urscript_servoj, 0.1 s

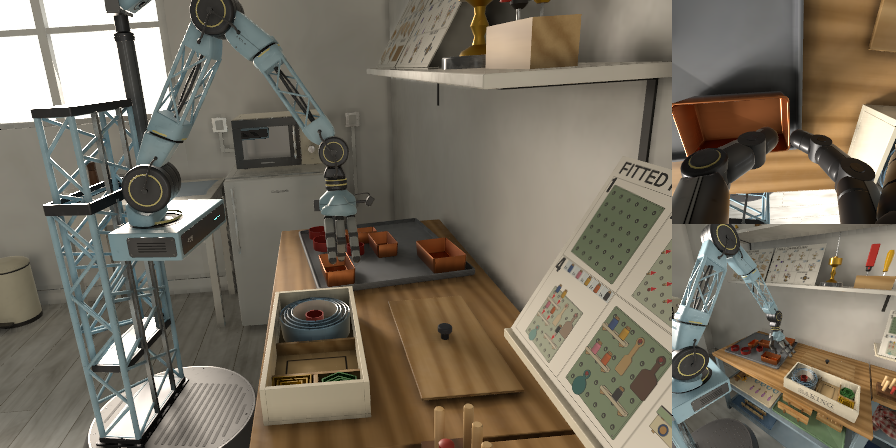R joints -11 24 -10 124 -5 32 83, 591 -16 106, 2 -12 -99, 22 -97 12, 12, tips 0 -19 176, 30 123 158, 0 17 178, -30 125 156. Torso joints 429. Camera 789 -1322 604, -15 94 -30, 99 14 -6
servoj([-0.1889, 0.4243, -0.1811, 2.1578, -0.0911, 0.5513, 1.4484])
rq_move(235)
set_thumb([0.000, -0.019, 0.176])
set_index([0.030, 0.123, 0.158])
set_middle([0.000, 0.017, 0.178])
set_ring([-0.030, 0.125, 0.156])
set_torso([0.429])

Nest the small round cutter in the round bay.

servoj([-0.2329, 0.4454, -0.1212, 2.1232, -0.0498, 0.5689, 1.4426])
rq_move(234)
set_index([0.030, 0.125, 0.157])
